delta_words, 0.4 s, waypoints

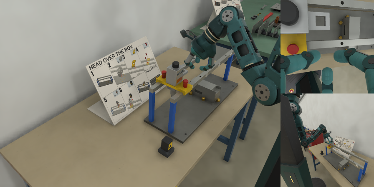R 230 502 878, -1 91 42, 93 -15 33, 25, tips 0 -21 152, 18 10 151, -18 10 151. Base. Camera 807, 0 59 81, 100 0 0

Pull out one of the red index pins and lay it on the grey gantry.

R left 38 down 26 near 30 tipnear 12 cw 5 tipright 1 open 7t500497501i503502502m496502502 B500500500
